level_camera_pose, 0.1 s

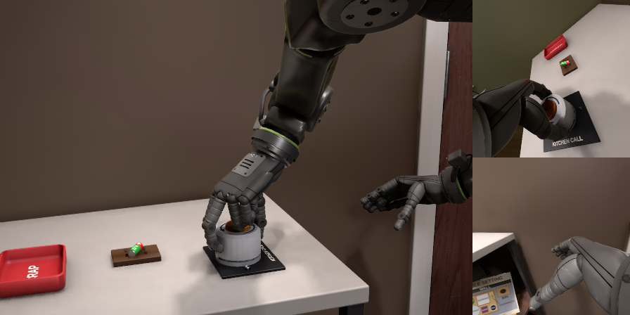R 251 378 1019, -77 60 -23, -37 -12 92, 81, tips 13 -10 103, 18 89 104, 3 90 105, -11 90 102, -24 88 86. L -4 314 763, 0 100 0, 83 0 56, 55, tips 13 -6 105, 20 -73 106, 5 -73 105, -9 -36 47, -18 -35 43. Base. Camera 1207, 0 26 97, 100 2 0
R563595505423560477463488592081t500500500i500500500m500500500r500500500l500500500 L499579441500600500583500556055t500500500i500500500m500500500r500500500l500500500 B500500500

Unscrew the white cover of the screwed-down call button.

L499578441500600500583500556040t499489499i500504500m500505499l501501501
